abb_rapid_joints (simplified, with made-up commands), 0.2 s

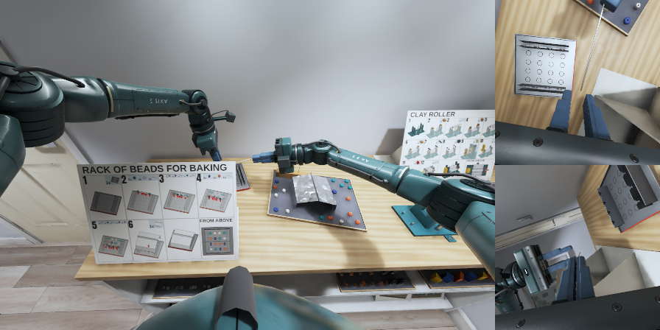R joints 66 37 -81 72 -27 41 6, 587 -54 190, 23 94 -27, -14 -24 -96, 1. L joints 105 13 -126 61 -50 62 -52, 588 77 186, 2 -22 -98, -100 -8 0, 19. Torso joints 486. Base. Camera 113 -4 572, 76 -3 -65, -4 -100 0
T_ROB_R: MoveAbsJ [65.9,37.2,-80.7,72.0,-27.4,40.6,5.6], v10, fine, tool0;
T_ROB_R: g_MoveTo 0.9;
T_ROB_L: MoveAbsJ [105.1,13.2,-125.9,61.2,-49.7,62.4,-51.7], v10, fine, tool0;
T_ROB_L: g_MoveTo 18.5;
Set_torso [485.8];
Set_base [0.0,0.0,0.0];

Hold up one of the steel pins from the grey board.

T_ROB_R: g_MoveTo 0.2;
T_ROB_L: MoveAbsJ [103.9,12.8,-126.2,61.7,-50.3,60.9,-51.0], v80, fine, tool0;
Set_base [-0.1,-0.1,0.0];
